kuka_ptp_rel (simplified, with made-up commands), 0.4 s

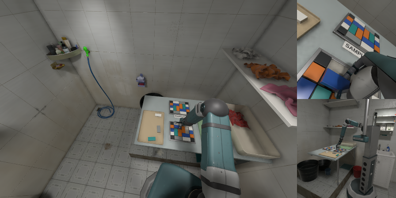R joints -18 63 101 -8 7, 549 176 889, -23 1 -97, 95 20 -23, 17, tips 15 25 125, 15 70 126, 7 44 66. Torso joints 840. Base. Camera 8 213 1790, 58 34 -74, 50 -86 0

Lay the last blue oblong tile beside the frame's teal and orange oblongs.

PTP_REL {A1 0.40, A2 0.47, A3 -0.70, A4 0.24, A5 -0.36}
GRIP(2.2)
